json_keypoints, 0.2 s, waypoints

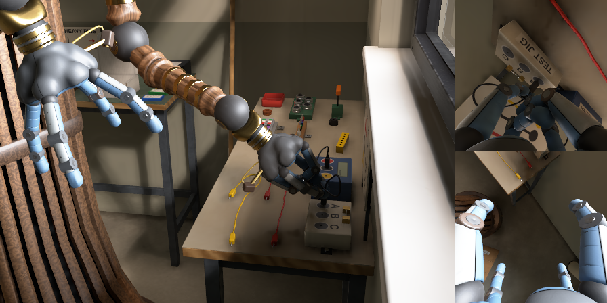R 477 -227 1179, 28 21 -94, 49 -87 -5, 195, tips 0 -110 179, 109 0 179, 0 109 179, -109 0 179. L 691 235 926, 69 26 -67, -63 -25 -74, 0, tips 0 -24 140, 11 -8 177, 0 23 101, -9 -10 176. Camera 1108 -757 1507, -52 75 -40, 83 55 -4
{"right": {"points": [444.4, -252.8, 1291.1, 424.7, -133.6, 1184.3, 530.1, -321.1, 1172.8], "thumb": [0.0, -109.6, 178.9], "index": [109.4, 0.0, 179.0], "middle": [0.0, 109.4, 179.0], "ring": [-109.4, 0.0, 179.0]}, "left": {"points": [607.6, 204.0, 1006.9, 684.4, 232.4, 918.6, 696.9, 237.4, 933.4], "thumb": [0.0, -24.1, 139.8], "index": [10.7, -8.2, 176.9], "middle": [0.0, 23.3, 101.0], "ring": [-9.3, -10.1, 176.2]}}

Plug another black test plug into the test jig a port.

{"right": {"points": [445.6, -252.6, 1291.2, 425.8, -133.5, 1184.3, 531.2, -321.0, 1172.9]}, "left": {"points": [605.8, 207.5, 993.0, 680.6, 235.8, 903.0, 693.4, 240.8, 917.5], "thumb": [0.0, -33.9, 122.5], "index": [-6.7, 4.0, 166.3], "middle": [0.0, 24.2, 108.4], "ring": [7.1, 3.1, 166.8]}}
